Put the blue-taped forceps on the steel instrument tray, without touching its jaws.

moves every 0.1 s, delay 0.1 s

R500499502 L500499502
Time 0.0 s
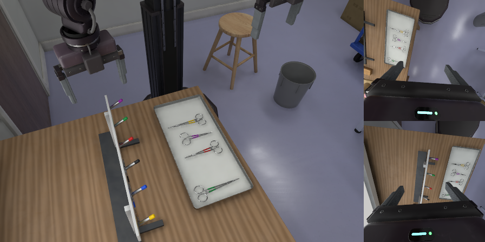C551 R457610361500600500585500553110e414515418 L562595400500600500585500553110e590514469

R501499501498501499500
R503500499495502498500
R505502498491503496500
R507503496487504494500
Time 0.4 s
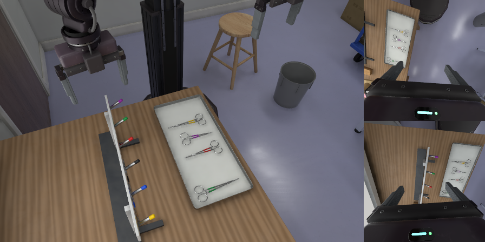C551 R458611360502600495586501551110e412517419 L562595400500600500585500553110e590514469

R508502495485505492500
R509502494485506492500e479525514
R510503493485506493500e487512512 L501500502
R509503493484507495500
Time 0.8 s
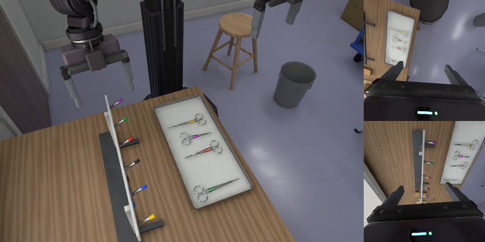C551 R462612357512595473590501544110e402528425 L561595401500600500585500553110e590514469

R510503493484508495500
R509503492485509495500
R508503491485509496500
R508504492485510496500
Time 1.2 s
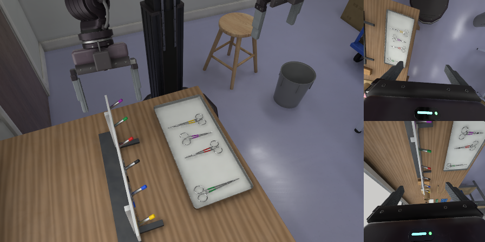C551 R466614353514585450595503532110e399528428 L562595401500600500585500553110e590514469

R508504492486511497500
R508503492487511498500
R508503491487512498500
R507504492486513499500
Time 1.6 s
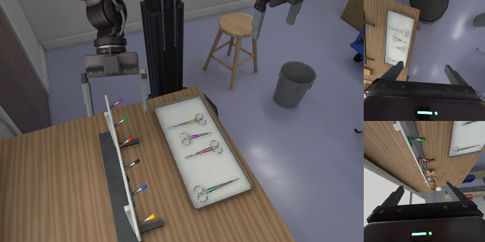C551 R470616348507573432599504515110e399536426 L562595400500600500585500553110e590514469

R507503492487513500500
R507504492489514500500
R507504492489515500500
R507504493489515501500
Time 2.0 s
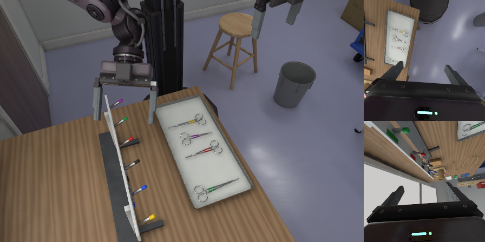C551 R473619344492559420600504493110e401559422 L562595400500600500585500553110e590514469

R508504493490515502500
R508505494491516502500
R508505494492516501500
R508504493492516501500
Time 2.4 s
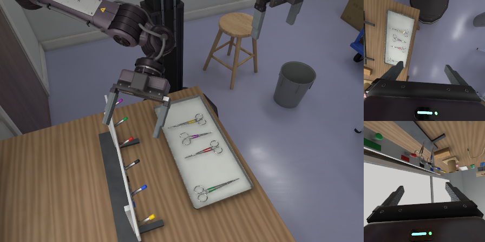C551 R476622340471547417595504469110e410575418 L562595401500600500585500553110e590514469

R508505492492516502500
R509506492492516502500
R511507493492516500500
R512507493493516499500
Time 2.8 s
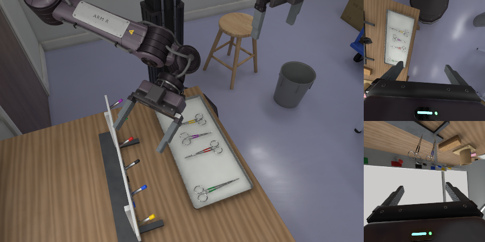C551 R481625335447536423582499443110e429582408 L562595400500600500585500553110e590514469

R512508493493516498500
R513509492492515497460
R514509492491514495460
R514510492491514493460
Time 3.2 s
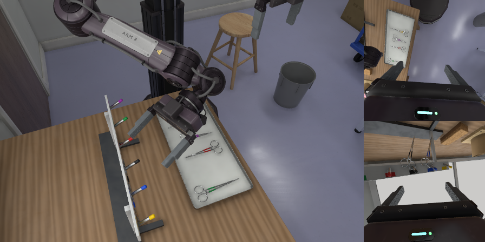C551 R486629332433530432568490428110e442585405 L562595400500600500585500553110e590514469

R514510492492512491500
R514509493492509489500
R511508494493506489460
R507506496494504492460
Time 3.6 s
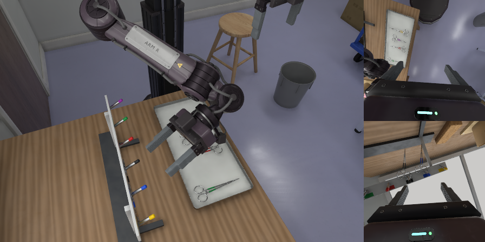C551 R492634327426533441552471419079e457587403 L562595400500600500585500553110e590514469

R504502498497502495460
R502500500499500498460
hold
hold
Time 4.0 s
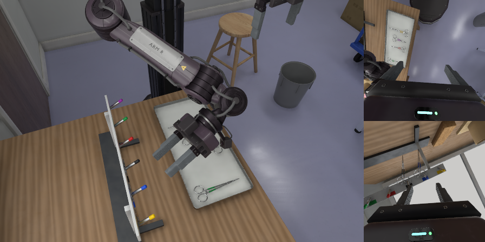C551 R493635326427535442548465419046e460587403 L562595400500600500585500553110e590514469

hold
hold
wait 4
R500498503
R500497504
